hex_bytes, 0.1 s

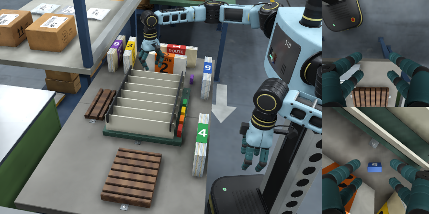R -26 734 1245, 6 99 -10, -90 1 -43, 48, tips 19 -32 131, 19 32 131, -19 33 131, -19 -32 131. L 269 629 564, 0 100 0, -17 0 -99, 43, tips 19 30 131, 19 -30 131, -19 -29 131, -19 30 132. Base. Camera 811, 2 62 78, 100 -2 0

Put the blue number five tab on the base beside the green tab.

8018028188008008009098008008008008008008008008008008008008008008008008008009C5800800800800800800800800800800800800800800800
